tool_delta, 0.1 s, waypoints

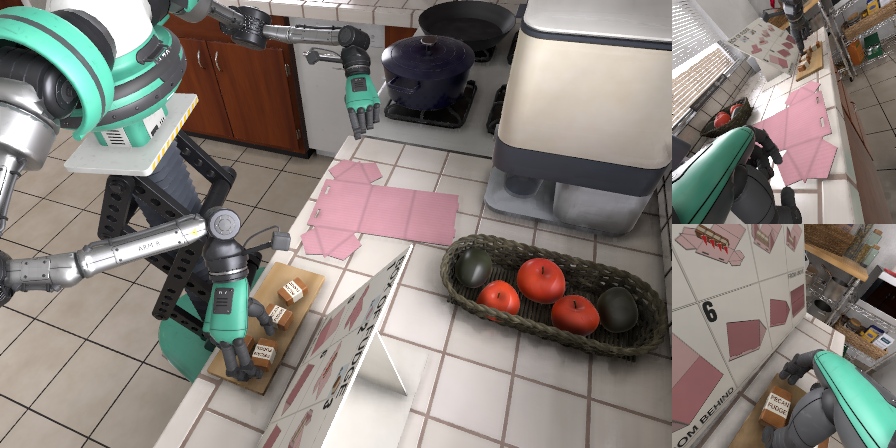R -179 678 367, 25 97 -5, -24 1 -97, 62, tips 16 10 124, 24 87 125, 6 87 125, -10 40 65, -21 39 59. L -3 656 910, 0 99 -17, -7 17 98, 18, tips 17 -24 106, 17 -70 108, 6 -43 74, -10 -40 66, -21 -39 60. Base. Camera 723, -6 72 69, 100 8 0

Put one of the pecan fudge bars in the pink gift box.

R494501519500500501503t500497500i500501500m500500500r500500502l501500501 L500500500500500500501t500500500i500500500m500500501r501500500l500500500 B500500500
